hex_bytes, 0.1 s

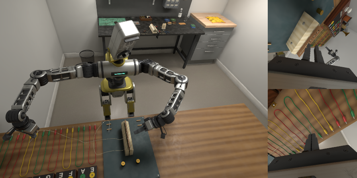R -532 847 395, -1 100 0, -97 -1 25, 1. L 71 805 419, -77 62 -14, -48 -71 -51, 14. Base. Camera 1808, 5 72 69, 100 -7 0

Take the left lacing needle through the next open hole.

7EB6A08007FB806679FFF8157EC82D7EC7FF6D2DFD800800800
